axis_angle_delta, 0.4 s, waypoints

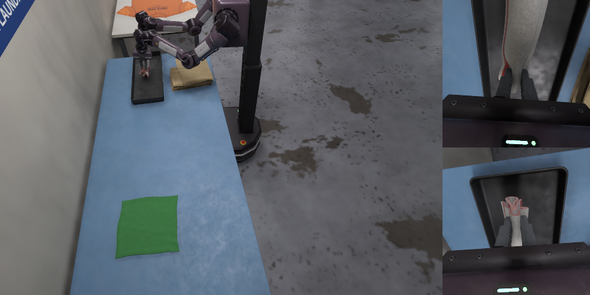R 620 -183 120, 13 1 -99, -99 -10 -13, 14. L 603 37 112, 13 1 -99, -99 -9 -13, 14. Base. Camera 177 1471 1105, -3 -60 -80, -100 5 0

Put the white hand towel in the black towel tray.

right position: -0.6 -0.7 -2.5; rotation: -0.10 0.99 -0.02 5.3; gripper: 0.7
left position: -0.7 -0.7 -2.5; rotation: -0.10 0.99 -0.02 5.3; gripper: 0.8
